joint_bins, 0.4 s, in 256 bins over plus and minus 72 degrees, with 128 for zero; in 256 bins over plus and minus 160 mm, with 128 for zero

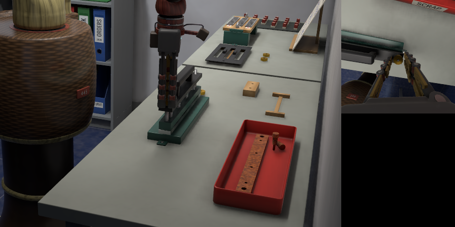R joints 14 18 35 89 0 37 139, 579 -138 119, 1 0 -100, 45 -89 0, 37. Torso joints 257. Base. Camera 1203 -1258 574, -45 82 -36, 87 49 5

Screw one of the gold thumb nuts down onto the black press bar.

128 128 128 128 128 129 40 72 128 128 128 128
